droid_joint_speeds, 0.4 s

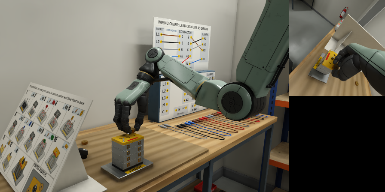R joints -19 14 99 39 -107 -75, 464 262 141, 1 0 -100, -31 95 0, 20, tips 20 37 148, 31 76 150, 8 75 149, -13 48 79. Torso joints 796. Base. Camera -262 517 399, 91 -37 -19, -38 -93 2

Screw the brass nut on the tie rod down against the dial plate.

[0.00, -0.20, 0.27, -0.14, 0.33, 0.56, 0.99, 0.000, 0.014, -0.004, -0.001, -0.010, -0.003, 0.000, -0.010, -0.003, 0.000, 0.000, -0.011, 0.000, 0.000, 0.000, 0.000]
